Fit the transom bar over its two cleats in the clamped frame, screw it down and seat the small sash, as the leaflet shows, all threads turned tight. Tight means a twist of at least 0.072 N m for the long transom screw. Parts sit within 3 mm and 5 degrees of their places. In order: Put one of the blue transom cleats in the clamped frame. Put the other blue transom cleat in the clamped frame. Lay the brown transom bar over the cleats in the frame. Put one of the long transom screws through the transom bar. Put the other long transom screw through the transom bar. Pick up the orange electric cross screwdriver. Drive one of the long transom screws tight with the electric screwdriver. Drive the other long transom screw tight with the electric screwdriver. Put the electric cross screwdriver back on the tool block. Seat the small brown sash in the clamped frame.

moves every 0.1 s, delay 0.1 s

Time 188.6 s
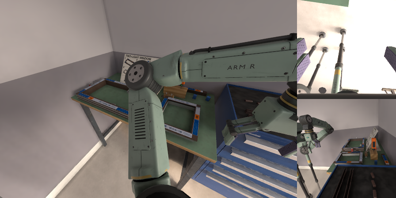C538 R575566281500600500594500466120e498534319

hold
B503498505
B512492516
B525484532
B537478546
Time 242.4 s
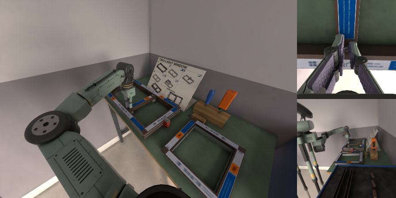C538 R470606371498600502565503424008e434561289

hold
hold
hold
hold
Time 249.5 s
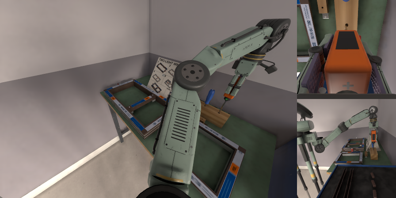C538 R605560353500600500580500560041e528530314

R452473504500520500500e462490502
R448480505500522500500e457494503
R446488505500523501500e455498503
R446500505499524501500e451503503
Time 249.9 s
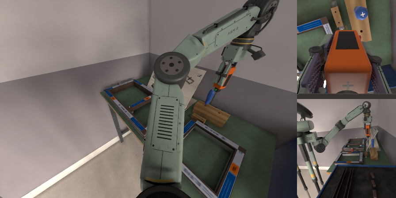C538 R585549355501600501595499533041e510527315

R447511505499523500500e449509504
R450518505499522500500e450514503
R453521505499520500500e454516501
R462518504499516501500
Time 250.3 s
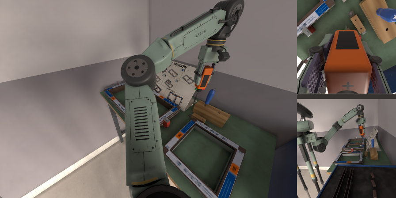C538 R563555357502600500600498499041e488532316

R471513503500512501500
R485506501500507500500
hold
hold
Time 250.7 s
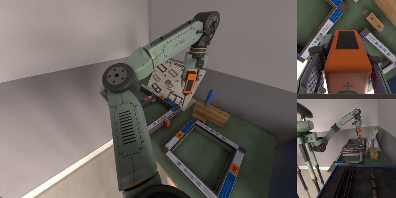C538 R552560358502600500599498484041e481536315

hold
B502503500
B508511500
B516520500
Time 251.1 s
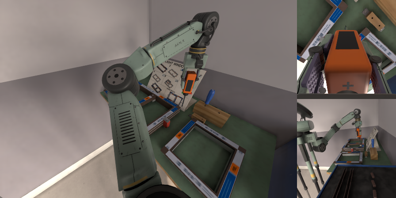C538 R552559358501600500599499484041e481536316

B522526500
B522526500
B516519500
B508509500
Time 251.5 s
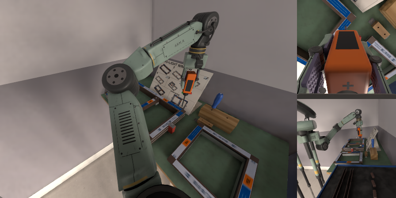C538 R552560358502600500599498485041e481535316

R501498498
hold
hold
hold
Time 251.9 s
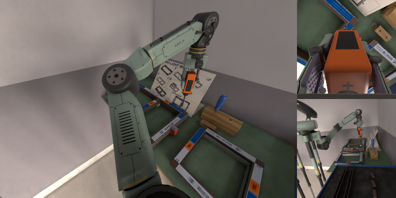C538 R553560358501600500599499484041e481536316

hold
hold
R493500506500504500500
R485502514500509500500
